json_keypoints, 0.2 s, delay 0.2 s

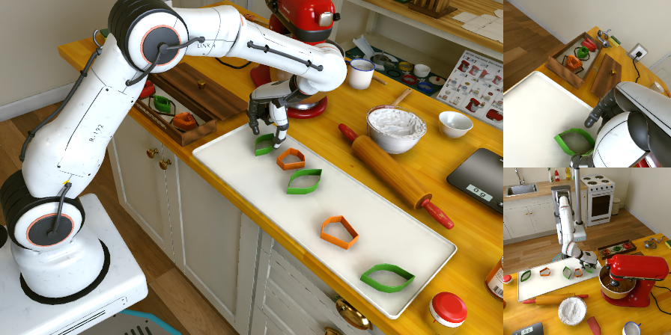R 633 91 955, 0 0 -100, -11 99 0, 34, tips 21 28 177, 21 105 178, 9 62 105, -14 57 94, -30 55 84. Base. Camera 39 -600 1649, 47 58 -67, 81 -58 6
{"arm": {"points": [633.4, 91.1, 1075.4, 636.2, 63.8, 955.5, 630.5, 117.5, 955.3], "thumb": [21.4, 28.2, 176.5], "index": [21.2, 105.2, 178.3], "middle": [9.0, 62.0, 104.8], "ring": [-14.1, 56.7, 93.7], "little": [-30.4, 55.4, 84.3]}, "base": [0.0, 0.0, 0.000]}

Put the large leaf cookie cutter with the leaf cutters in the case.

{"arm": {"points": [633.4, 91.5, 1062.3, 636.5, 63.6, 942.4, 630.6, 118.5, 942.2], "thumb": [21.5, 27.8, 176.4], "index": [21.3, 105.5, 177.8], "middle": [8.9, 62.1, 105.6], "ring": [-14.2, 56.7, 93.5], "little": [-30.0, 55.6, 84.9]}, "base": [-0.1, -0.1, 0.000]}
